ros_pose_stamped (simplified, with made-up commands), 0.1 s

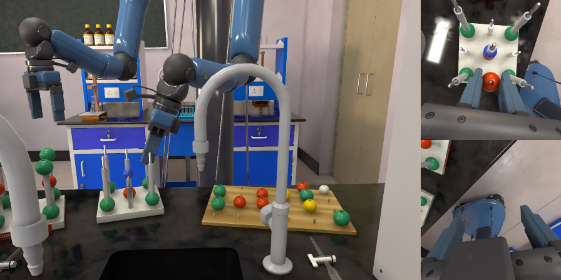R 487 -250 1002, 0 0 -100, -10 -99 0, 94. L 487 87 920, 21 -31 -93, -83 -56 0, 29. Base. Camera 1067 521 1135, -88 -40 -24, -41 91 -1
right_pose: {position: {x: 0.4874, y: -0.2505, z: 1.0021}, orientation: {x: -0.999, y: 0.051, z: 0.001, w: 0.001}}
right_gripper: {position: 0.0940}
left_pose: {position: {x: 0.4870, y: 0.0873, z: 0.9199}, orientation: {x: 0.866, y: -0.462, z: 0.168, w: 0.091}}
left_gripper: {position: 0.0289}
base: {forward: 0.0000, left: 0.0000, turn_left: 0.000}

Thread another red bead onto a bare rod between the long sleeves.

right_pose: {position: {x: 0.4874, y: -0.2504, z: 1.0021}, orientation: {x: -0.999, y: 0.051, z: 0.001, w: 0.001}}
left_pose: {position: {x: 0.4868, y: 0.0882, z: 0.9116}, orientation: {x: 0.866, y: -0.462, z: 0.168, w: 0.091}}
left_gripper: {position: 0.0231}
base: {forward: 0.0001, left: -0.0002, turn_left: 0.000}
